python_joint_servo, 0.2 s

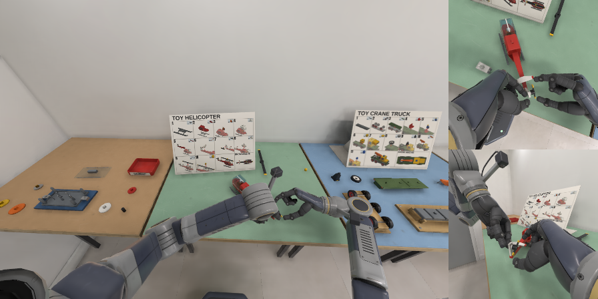R joints 67 26 -48 78 102 -98 -44, 414 -196 75, -21 80 -56, 67 54 52, 32, tips 15 14 124, 15 79 125, 6 43 74, -10 40 66, -22 39 59. L joints -12 44 -54 98 23 -101 132, 380 -163 81, -6 -71 -71, -63 -52 58, 0, tips 15 -36 124, 16 -57 125, 6 -44 75, -10 -40 66, -22 -39 59. Torso joints 530. Base. Camera 118 2 601, 77 4 -64, 5 -100 0
right.servo_j([1.178, 0.452, -0.830, 1.363, 1.776, -1.715, -0.775])
right.gripper.move(0.032)
right.move_thumb(0.015, 0.014, 0.124)
right.move_index(0.015, 0.079, 0.125)
right.move_middle(0.006, 0.043, 0.074)
right.move_ring(-0.010, 0.040, 0.066)
right.move_little(-0.022, 0.039, 0.059)
left.servo_j([-0.215, 0.762, -0.946, 1.706, 0.408, -1.760, 2.301])
left.gripper.move(0.000)
left.move_thumb(0.015, -0.036, 0.124)
left.move_index(0.016, -0.057, 0.125)
left.move_middle(0.006, -0.044, 0.075)
left.move_ring(-0.010, -0.040, 0.066)
left.move_little(-0.022, -0.039, 0.059)
torso.move(0.530)
base.move(0.000, 0.000, 0.000)

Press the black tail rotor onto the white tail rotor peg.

right.servo_j([1.240, 0.420, -0.827, 1.355, 1.751, -1.780, -0.813])
right.move_index(0.015, 0.078, 0.125)
right.move_ring(-0.010, 0.040, 0.065)
right.move_little(-0.021, 0.039, 0.059)
left.servo_j([-0.215, 0.762, -0.946, 1.706, 0.408, -1.760, 2.302])
left.move_thumb(0.015, -0.036, 0.125)
left.move_middle(0.006, -0.044, 0.074)
left.move_little(-0.021, -0.039, 0.059)
